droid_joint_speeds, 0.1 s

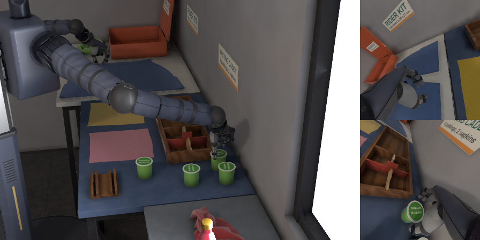R joints 26 77 -42 62 127 -51 -71, 480 -592 79, 5 3 -100, 86 51 5, 74, tips 15 2 124, 24 91 126, 6 91 125, -10 40 66, -21 39 60. L joints 50 65 -57 120 45 -70 54, 517 280 172, 0 0 -100, -100 0 0, 22, tips 15 -28 124, 24 -66 125, 7 -65 125, -10 -40 66, -22 -39 59. Torso joints 720. Base. Camera -604 -1697 960, 57 69 -44, 77 -64 -1

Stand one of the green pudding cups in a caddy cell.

[-0.10, -0.15, 0.03, -0.16, 0.04, 0.05, -0.18, 0.23, 0.000, 0.000, 0.000, 0.000, 0.000, 0.000, 0.000, 0.000, 0.000, 0.000, 0.000, 0.000, 0.000, 0.000, 0.000, 0.00, 0.01, 0.00, 0.01, 0.00, 0.00, 0.01, 0.77, 0.000, 0.000, 0.000, 0.000, 0.000, 0.000, 0.000, 0.000, 0.000, 0.000, 0.000, 0.000, 0.000, 0.000, 0.000, 0.000, 0.000, 0.000, 0.00]
